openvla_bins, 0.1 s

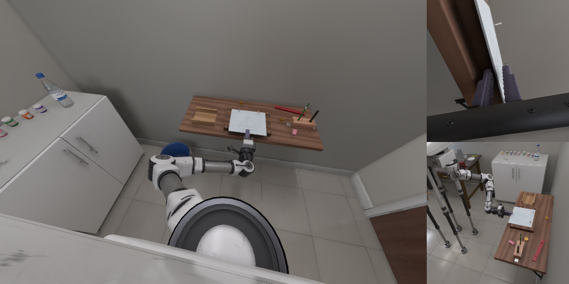R 188 -49 790, 18 -77 61, 0 -62 -79, 16. Base. Camera 625, 0 -61 -79

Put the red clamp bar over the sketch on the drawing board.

127 128 121 128 128 128 37 128 128 128
